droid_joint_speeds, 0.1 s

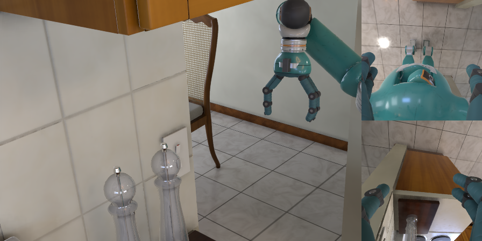R joints 77 127 -24 124 -48 91 114, 312 -346 1147, 19 8 -98, -22 98 4, 92, tips 0 -57 146, 12 53 147, -12 53 147. L joints 154 45 -76 94 -43 101 -1, 304 -17 1235, 0 0 -100, 0 -100 0, 126, tips 0 75 145, 12 -74 147, -12 -74 147. Torso joints 433. Camera 1230 260 1624, -62 -67 -41, -71 70 -8

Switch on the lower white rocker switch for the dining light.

[-0.15, -0.05, -0.16, 0.41, -0.80, -0.65, -0.01, 0.28, 0.000, 0.000, 0.000, 0.000, 0.000, 0.000, 0.000, 0.000, 0.000, 0.01, 0.00, 0.00, 0.00, 0.00, 0.00, 0.01, 0.00, 0.000, 0.000, 0.000, 0.000, 0.000, 0.000, 0.000, 0.000, 0.000, 0.000]
